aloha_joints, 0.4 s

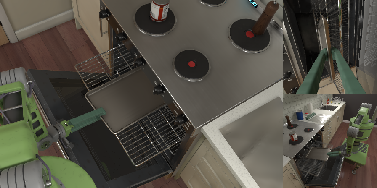R joints 5 106 88 -113 73 104, 474 -318 62, 21 -90 -38, -8 37 -93, 11. Torso joints 118. Camera -156 -156 1498, 40 -24 -88, -41 -91 6
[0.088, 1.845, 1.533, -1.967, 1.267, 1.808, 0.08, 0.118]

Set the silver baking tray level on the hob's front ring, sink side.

[-0.099, 1.860, 1.513, -1.715, 1.410, 1.804, 0.06, 0.118]
